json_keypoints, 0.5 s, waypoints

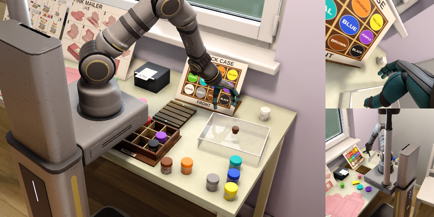R 466 -220 96, -12 -18 -98, 85 -53 0, 60, tips 12 3 104, 18 75 105, 3 76 105. Base. Camera -581 -743 894, 64 50 -58, 62 -78 2
{"arm": {"points": [479.9, -198.5, 213.7, 432.0, -198.9, 96.6, 500.0, -241.0, 96.3], "thumb": [12.4, 2.8, 104.4], "index": [17.5, 75.0, 105.3], "middle": [3.0, 75.7, 105.4]}, "base": [0.0, 0.0, 0.000]}

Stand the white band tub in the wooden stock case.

{"arm": {"points": [479.8, -198.5, 213.7, 432.0, -198.9, 96.6, 500.0, -240.9, 96.3], "thumb": [12.5, 2.5, 104.3], "index": [17.4, 75.1, 105.3], "middle": [3.1, 75.9, 105.5]}, "base": [34.6, 0.3, -0.002]}
